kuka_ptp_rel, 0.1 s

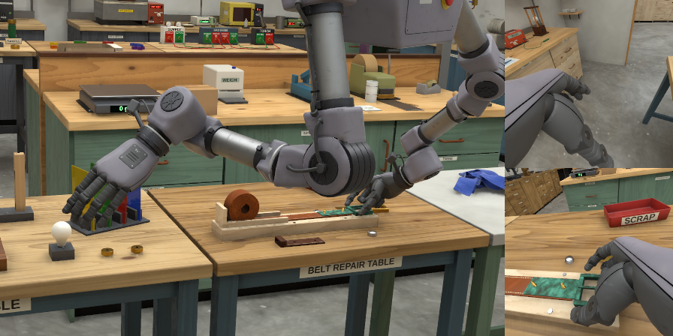R joints -25 42 68 136 -18 -40, 281 -492 45, 37 55 -75, 78 -62 -7, 41, tips 15 8 124, 24 85 126, 5 43 74, -11 40 66, -27 38 59. L joints -23 6 119 -38 -80 115, 328 412 248, 48 9 -87, 17 -98 0, 96, tips 15 12 123, 26 -105 124, 5 -106 125, -16 -106 122, -40 -102 103. Torso joints 723. Base. Camera -661 1327 682, 56 -79 -26, -80 -59 6

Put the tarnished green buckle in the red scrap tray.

R: PTP_REL {A1 0.00, A2 -0.02, A3 0.04, A4 -0.08, A5 0.03, A6 0.07}
R: GRIP(42.9)
